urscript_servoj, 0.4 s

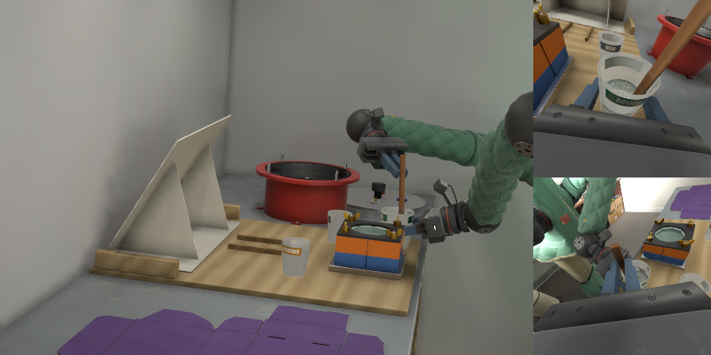R joints 71 87 -60 104 -21 89 -79, 582 -496 178, -18 91 -37, 98 19 1, 11. L joints 116 -15 -112 106 31 -72 -60, 600 -449 51, 82 -47 -32, -50 -87 -1, 67. Torso joints 461. Base. Camera 1302 1445 576, -20 -96 -21, -98 19 7
servoj([1.2439, 1.5229, -1.0538, 1.8118, -0.3645, 1.5524, -1.3736]) # right
rq_move(230) # right
servoj([2.0287, -0.2654, -1.9568, 1.8493, 0.5344, -1.2569, -1.0537]) # left
rq_move(99) # left
set_torso([0.461])
set_base([0.000, 0.000, 0.0000])

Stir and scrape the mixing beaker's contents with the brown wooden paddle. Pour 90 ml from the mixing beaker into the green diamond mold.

servoj([1.3441, 1.4238, -1.1288, 1.7652, -0.4011, 1.5280, -1.3254]) # right
rq_move(255) # right
servoj([2.0324, -0.2629, -1.9526, 1.8524, 0.5368, -1.2578, -1.0548]) # left
rq_move(107) # left
set_torso([0.459])
set_base([0.000, 0.000, -0.0011])
